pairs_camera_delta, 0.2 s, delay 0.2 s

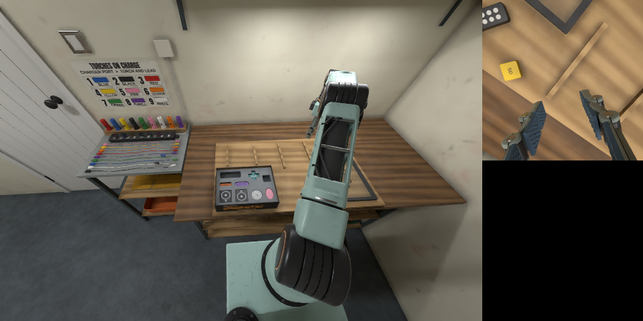R 379 -157 875, -1 62 78, -55 65 -52, 53. Base. Camera 725, 0 -63 -78

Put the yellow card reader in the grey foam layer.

position x=+0 y=+0 z=+0 | base forward=+15 left=-35 turn_left=+0.0
